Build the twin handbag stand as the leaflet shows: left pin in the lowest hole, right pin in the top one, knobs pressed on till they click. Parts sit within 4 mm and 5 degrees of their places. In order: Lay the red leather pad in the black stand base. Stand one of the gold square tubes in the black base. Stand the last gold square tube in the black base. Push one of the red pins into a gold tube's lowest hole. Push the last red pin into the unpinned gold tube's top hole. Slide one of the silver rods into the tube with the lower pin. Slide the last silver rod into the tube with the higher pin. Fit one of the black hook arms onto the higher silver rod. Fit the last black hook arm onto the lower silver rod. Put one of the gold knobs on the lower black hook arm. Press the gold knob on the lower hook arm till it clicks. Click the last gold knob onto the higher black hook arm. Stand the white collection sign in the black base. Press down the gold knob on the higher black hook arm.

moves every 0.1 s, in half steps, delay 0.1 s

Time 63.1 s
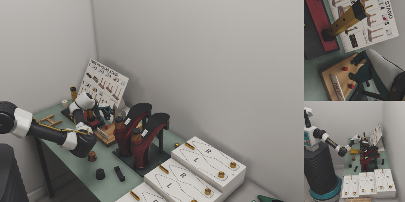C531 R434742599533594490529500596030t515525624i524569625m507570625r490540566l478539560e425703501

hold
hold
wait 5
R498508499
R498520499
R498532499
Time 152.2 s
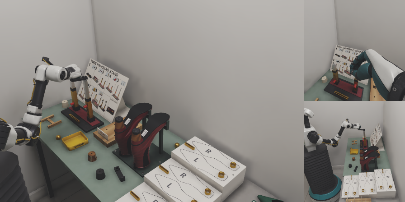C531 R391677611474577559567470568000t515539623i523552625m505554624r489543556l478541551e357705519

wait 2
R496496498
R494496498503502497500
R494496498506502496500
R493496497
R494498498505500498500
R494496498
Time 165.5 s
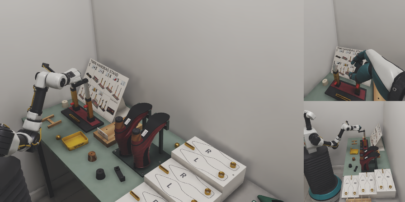C531 R390680611473570566568465565026t515526624i524567625m506567625r490540566l478539559e356715519

R496468498511500509500
R497482497
hold
R498496499
hold
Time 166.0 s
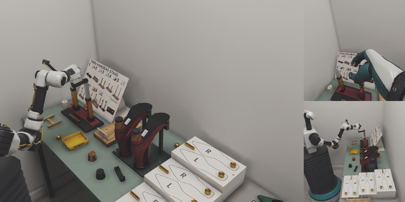C531 R390674611469563571570465562026t515526624i524567625m506567625r490540566l478539559e357714520

hold
hold
R503500486498496495500
R512506475496490490500
R524514462495482485500
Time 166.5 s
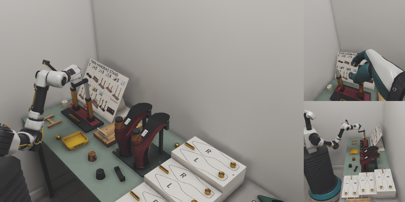C531 R391674610469564570568464564026t515526624i524567625m506567625r490540566l478539559e358714520

R533522455494476482500
R539530453493474480500
R537538457492474477500
R529540466491476479500
R521538476493478484500
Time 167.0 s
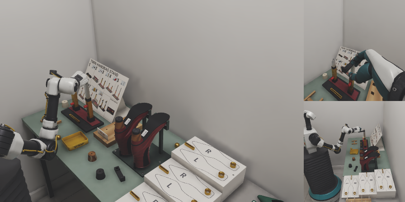C531 R400682599467573560548458577026t515526624i524567625m506567625r490540566l478539559e376721513

R513532484496484490500
R508526490497488492500
R502512494498494495500
hold
hold
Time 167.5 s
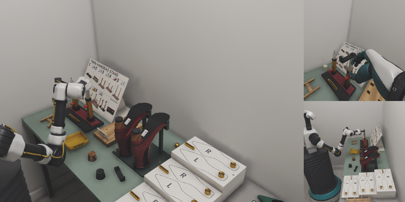C531 R403689596467578554536458583026t515526624i524567625m506567625r490540566l478539559e387724505

hold
B500500496
B500500484
B500501467
B500501452
B500501440
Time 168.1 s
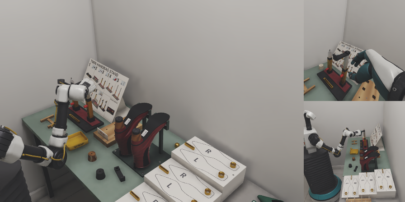C531 R410689592470578555540458581026t515526624i524567625m506567625r490540566l478539559e389724502

B500501434
B500501434
B500501439
B501501447
B501501462
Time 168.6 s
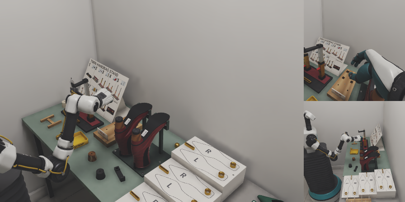C531 R440689564484578561559458569026t515526624i524567625m506567625r490540566l478539559e396724484

B500500479
hold
hold
hold
hold
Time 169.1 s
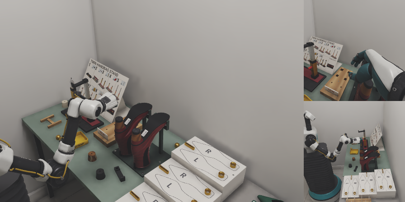C531 R445689558488578562563458565026t515526624i524567625m506567625r490540566l478539559e398724478

R497498501
R498510499e503512497
R498528499e504532500
R497546501e508550501
R497546501e511554505
R497532501500500500500e512546507
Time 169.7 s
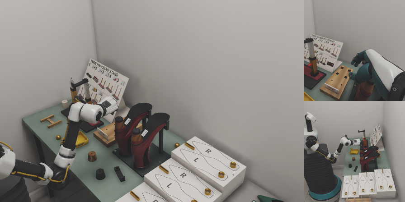C531 R445695558488578562563458566026t515526624i524567625m506567625r490540566l478539559e398730478

R494512498e511528505
R494496498
hold
R496494498
hold
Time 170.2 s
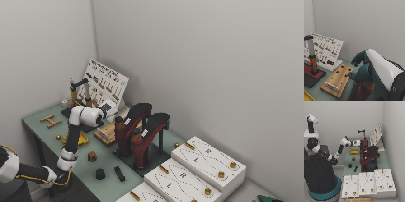C531 R445699558488578562563458565026t515526624i524567625m506567625r490540566l478539559e399736480

hold
R491498490498494495500
R482498475494488489500
R475500460489480485500
R472506452486476481500
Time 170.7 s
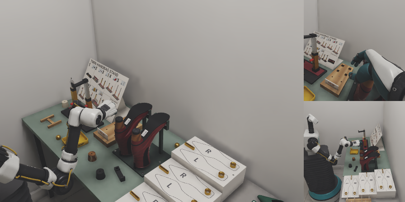C531 R443699555488580559557457570026t515526624i524567625m506567625r490540566l478539559e400736478

R477512445484472481500
R480518442482470480500
R489528442481470479500
R497532445481470479500
R507538447481470479500
